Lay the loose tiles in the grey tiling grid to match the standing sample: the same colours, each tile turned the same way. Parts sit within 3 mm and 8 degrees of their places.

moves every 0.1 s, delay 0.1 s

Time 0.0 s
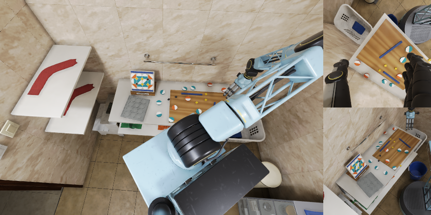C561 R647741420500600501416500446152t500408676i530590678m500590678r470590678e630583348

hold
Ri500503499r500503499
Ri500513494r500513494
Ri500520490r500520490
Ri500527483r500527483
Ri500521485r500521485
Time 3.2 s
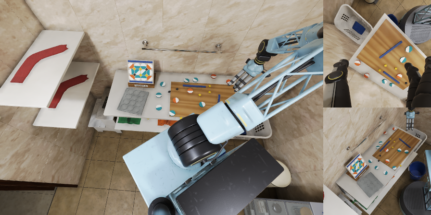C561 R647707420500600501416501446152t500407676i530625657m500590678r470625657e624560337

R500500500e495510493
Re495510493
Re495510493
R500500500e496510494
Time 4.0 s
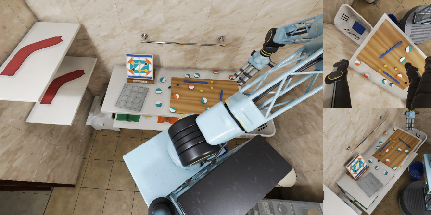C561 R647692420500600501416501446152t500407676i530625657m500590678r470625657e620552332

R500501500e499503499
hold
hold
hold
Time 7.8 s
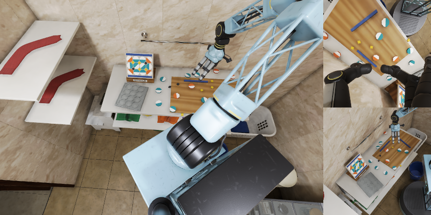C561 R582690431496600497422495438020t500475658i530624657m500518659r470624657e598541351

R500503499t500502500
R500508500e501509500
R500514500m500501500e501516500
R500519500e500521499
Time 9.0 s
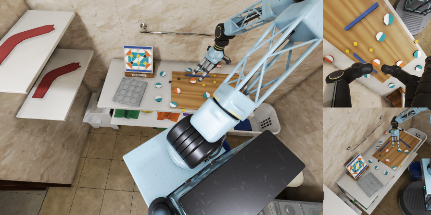C561 R582692431496600497422495438020t500477658i530625657m500520660r470625657e598542352

R500521500e500522500
R500521500e500522500
R500521500e500522500
R500522500e500522501
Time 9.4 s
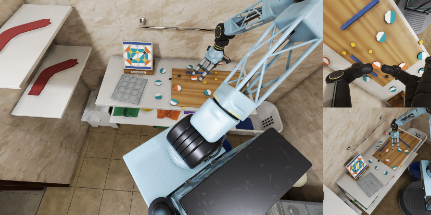C561 R582692431496600497422495438020t500477658i530625657m500520660r470625657e598542352

R500520499e500521500
R500521499e500521500
R500521500e500521500
R499521500e500521501
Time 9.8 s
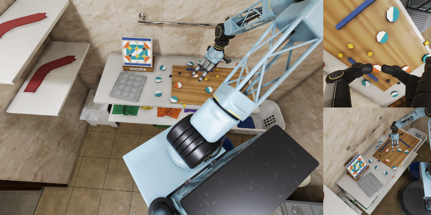C561 R582692430496600497422495438020t500477658i530625657m500520660r470625657e598542351

R500519500e499520500
R500518500e499520499
R500516500e499520498
R500512500e499516497
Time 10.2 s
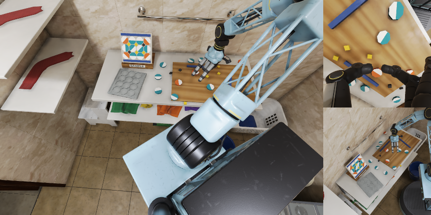C561 R582692431496600497422495438020t500477658i530625657m500520660r470625657e598542351

R500506500
hold
R500500500
hold
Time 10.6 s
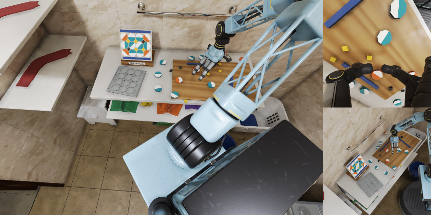C561 R582690431496600497422495438020t500477658i530625657m500520660r470625657e598541351

hold
R502508503500501500500
R505517506499502500500
R508527511499503500500
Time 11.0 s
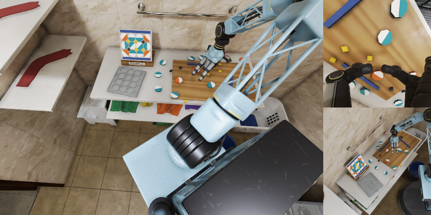C561 R582692431496600497421495438020t500477658i530625657m500520660r470625657e598541351

R509531513500503500500
R507525510500503500500
R504514506
R501504502501501499500
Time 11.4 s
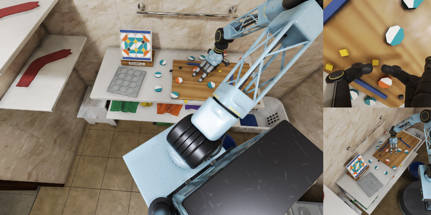C561 R585703435495600496419494442020t500477658i530625657m500520660r470625657e601550358

hold
hold
R500500500
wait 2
R500506500
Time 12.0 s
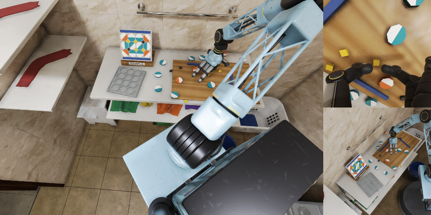C561 R586703436496600497419495442020t500477658i530625657m500520660r470625657e600551359

R500512501
R500513501
R500510500t500502500m500498500
R500506499500501500500t500505500m500495500
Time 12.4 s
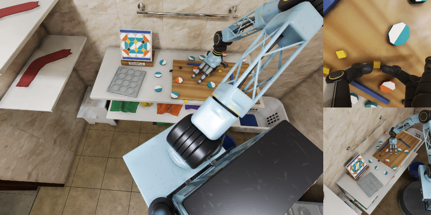C561 R586707436496600497419495442020t500477658i530625657m500520660r470625657e601553361

R500504500
Rt500504500m500495500
R500500500t500503500m500495500
Rt500500499i500498501m500497498r500498501
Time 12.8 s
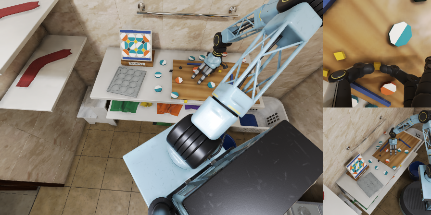C561 R586709436496600497418495443012t500481658i530625657m500516661r470625657e601554362

Ri500493506m500496497r500493506
Rt500501498i500493506r500493506
Rt500503499i500493505m500496499r500493505
R500499500i500492506r500492506
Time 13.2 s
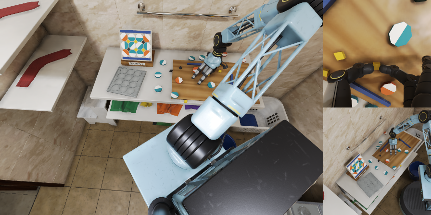C561 R586709436496600497418495443012t500480658i530619662m500515660r470619662e601554362

Ri500492506r500492506
R500498500
Ri500493504m500496498r500493504
R499498500
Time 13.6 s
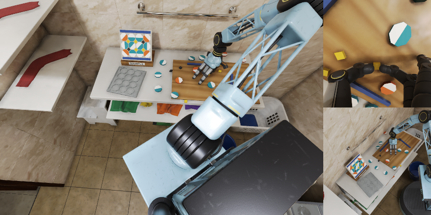C561 R586708436496600497418495443011t500481658i530610668m500515660r470610668e601554362

hold
hold
hold
R500498500t500502499i500501500r500501500
R500496500i500502499m500497498r500502499
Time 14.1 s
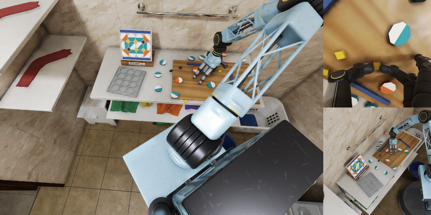C561 R586708436496600497418495443011t500481658i530606670m500515660r470606670e601553362

R495493499i500504498r500504498
R489490499t500501499i500505497m500498499r500505497
R477486500i500505497r500505497
R465483500i500505497r500505497
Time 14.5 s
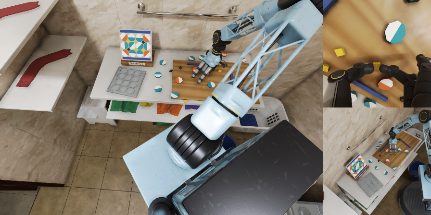C561 R583705436496600497418495443012t500481658i530610668m500515660r470610668e599551361

R451481499500501500500i500504497r500504497e476483504
R440482499i500503498r500503498e471483507
R435487499500501500500i500502498r500502498e467485512
R434493499499501500500i500502498r500502498e466489515
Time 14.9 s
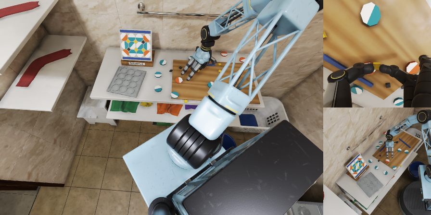C561 R561697436496600497418495444012t500481658i530615665m500515660r470615665e590544363

R435497499e466493517
R435500498500501500500e465496517
R435500499i500501499r500501499e464497517
R435500499500501501500
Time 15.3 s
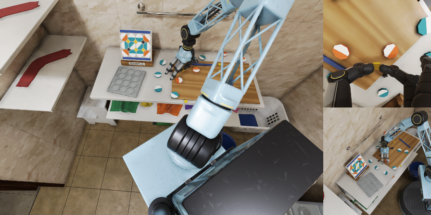C561 R535696436496600497417495445012t500481658i530616663m500515660r470616663e575541369

R435499499
R435500498500501500500i500501500r500501500
R434500498500501500500
R434500499500501500500
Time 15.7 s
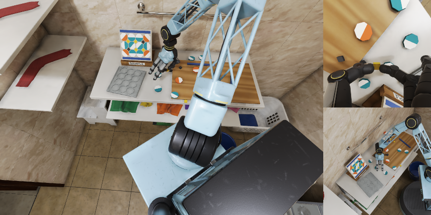C561 R508696435496600497416495446012t500481658i530618662m500515660r470618662e559540376

R435500499500501501500
R435501499
R435505499500501500500
R435510500e459514516
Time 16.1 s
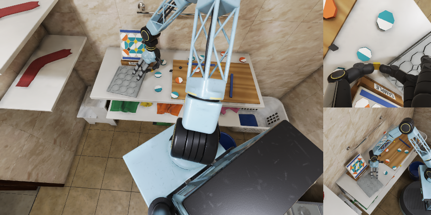C561 R481697435496600497415495447012t500481658i530618663m500515660r470618663e542542382

R440513499500501500500e462517516
R449513499501501501500
R461511499
R471509499
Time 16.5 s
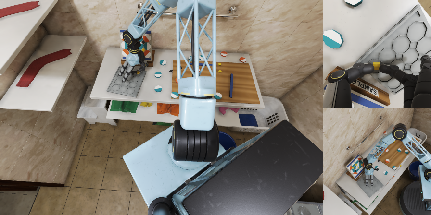C561 R457702435496600497414495449012t500481658i530618663m500515660r470618663e526548389

R482505500
R491502500
hold
R500501500
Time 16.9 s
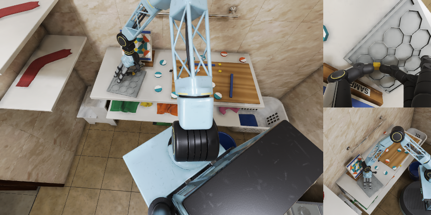C561 R451704435496600497414495449012t500481658i530618663m500515660r470618663e519551391

hold
hold
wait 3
R499500499500501500500
R499501499
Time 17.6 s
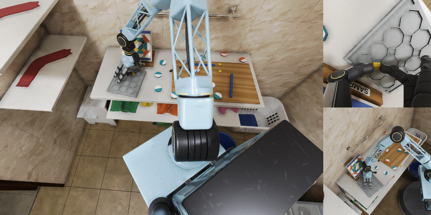C561 R451704435495600497414495449012t500481658i530618663m500515660r470618663e519552391

R498502499500501500500
R498503499500501500500
R499504499
R500504499
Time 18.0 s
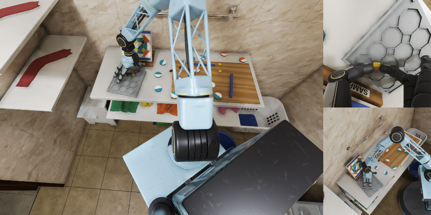C561 R450705434495600497413495451012t500481658i530618663m500515660r470618663e518552391

R500504499
R500504500
R500503500
R500502500
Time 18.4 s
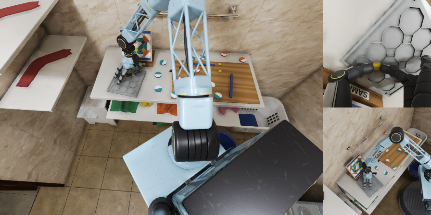C561 R450707434495600497413495450012t500481658i530618663m500516660r470618663e518553391

hold
hold
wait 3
R500500500m500499500
Rt500501500m500499500
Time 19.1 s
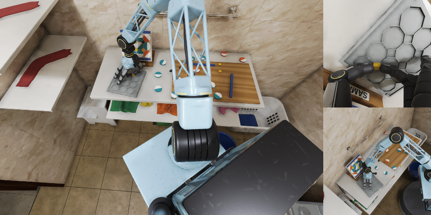C561 R450707434495600497413495450012t500481658i530618663m500516660r470618663e518553392

R500499500t500499500m500501500
R500497500
R500493500t500498500m500502500
R501490500i500503497r500503497
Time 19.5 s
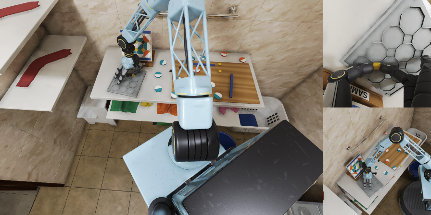C561 R450707434495600497413495450013t500480658i530618663m500516661r470618663e518553391

R505486501t500497500i500505496m500504500r500505496
R511483502i500506495r500506495
R521481505500498500500
R532482507500497500500
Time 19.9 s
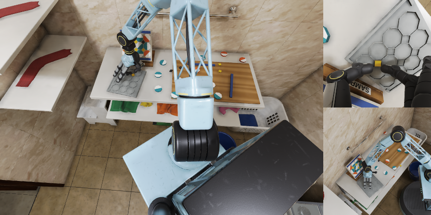C561 R452702434495600497413495450018t500478658i530623659m500519661r470623659e520549389

R545487509499496500500i500501499r500501499
R555492512499495500500
R560497513499494500500e545499496
R560500513500494500500e544501496
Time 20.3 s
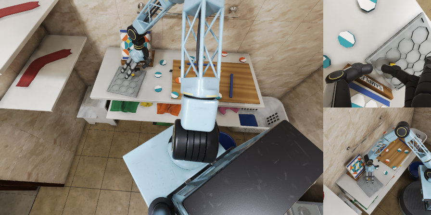C561 R469696438496600497416495445020t500477658i530624657m500520661r470624657e533545386

R560501513500495500500
R560500513500495500500
R560500513500495500500
R560501513500494499500
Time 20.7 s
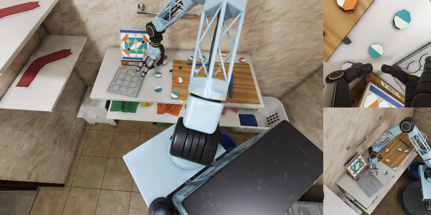C561 R494696443495600497421494439020t500477658i530624657m500520661r470624657e551546384

R559505513500494499500
R558509513500495500500
R555512512500496500500e535515497
R549513510500496500500
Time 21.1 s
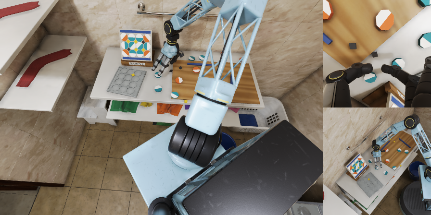C561 R518698449496600496427494432020t500477658i530624657m500520661r470624657e566548381

R537512507500496499500
R526508506
R515505504500499499500
R508503502
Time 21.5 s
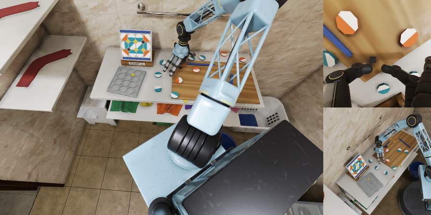C561 R535702452496600496430494429020t500477658i530624657m500520661r470624657e576554380

hold
R500500500
hold
hold
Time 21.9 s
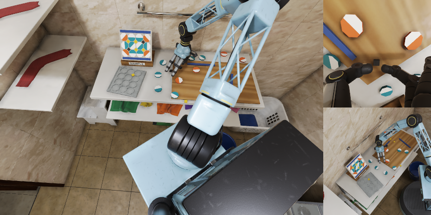C561 R537703453497600496430495428020t500477658i530624657m500520661r470624657e577555380

hold
R499506500
R499512500
R499514501
R500511501501499500500t500502500m500498499
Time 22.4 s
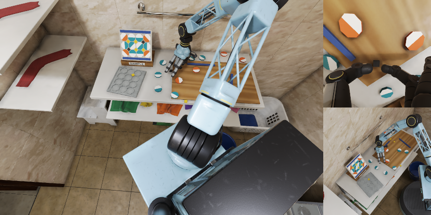C561 R537706453497600496430495429020t500477658i530624657m500520661r470624657e577556382

R500506500t500505500m500494499
R500503499t500505500
R500501500t500504500m500495500
Rt500504500m500495500
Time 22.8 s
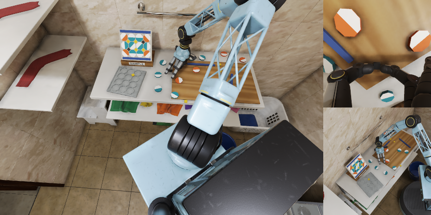C561 R536709453497600496431495428012t500480658i530624657m500516660r470624657e576558383

Rt500500499i500499501m500498499r500499501
Rt500501498i500494505m500496497r500494505
Ri500493506r500493506
Rt500503499i500492506m500495498r500492506
